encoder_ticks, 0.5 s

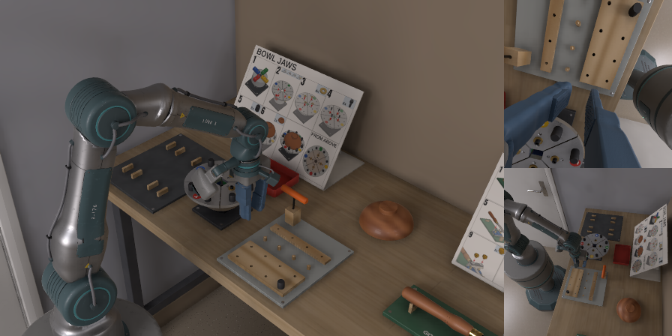R joints 49 10 112 1 58 -98, 326 -337 119, 0 1 -100, -75 66 0, 25. Torso joints 75. Base. Camera -977 -443 1202, 81 6 -59, 6 -100 -1
2607,2162,3325,2055,2707,936,25,75,0,0,2048

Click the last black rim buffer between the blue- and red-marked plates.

2778,2175,3380,2042,2634,772,25,75,0,0,2048
